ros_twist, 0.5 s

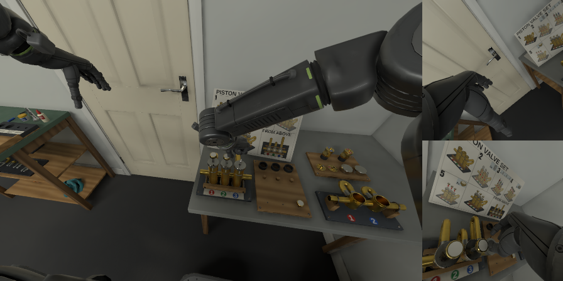R 478 -10 181, 0 0 -100, 77 -63 0, 1, tips 9 36 101, 13 62 105, 5 37 62, -8 34 56, -17 33 50. L 446 364 387, 0 0 -100, -100 0 0, 81, tips 13 10 103, 18 -89 104, 3 -90 105, -11 -90 102, -24 -88 86. Base. Camera 137 7 562, 72 12 -68, 15 -99 0

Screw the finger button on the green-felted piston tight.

right_twist: {linear: {x: -0.001, y: 0.000, z: 0.000}, angular: {x: 0.00, y: 0.00, z: 0.00}}
right_gripper: {position: 0.044}
right_thumb: {thumb_x: -0.020, thumb_y: 0.003, thumb_z: 0.000}
right_index: {index_x: 0.000, index_y: 0.000, index_z: 0.000}
right_middle: {middle_x: 0.000, middle_y: 0.000, middle_z: 0.000}
right_ring: {ring_x: 0.000, ring_y: 0.000, ring_z: 0.000}
right_little: {little_x: 0.000, little_y: 0.000, little_z: 0.000}
left_twist: {linear: {x: 0.000, y: 0.001, z: 0.000}, angular: {x: 0.00, y: 0.00, z: 0.00}}
left_gripper: {position: 0.081}
left_thumb: {thumb_x: 0.000, thumb_y: 0.000, thumb_z: 0.000}
left_index: {index_x: 0.000, index_y: 0.000, index_z: 0.000}
left_middle: {middle_x: 0.000, middle_y: 0.000, middle_z: 0.000}
left_ring: {ring_x: 0.000, ring_y: 0.000, ring_z: 0.000}
left_little: {little_x: 0.000, little_y: 0.000, little_z: 0.000}
cmd_vel: {linear: {x: 0.000, y: 0.000}, angular: {z: 0.000}}
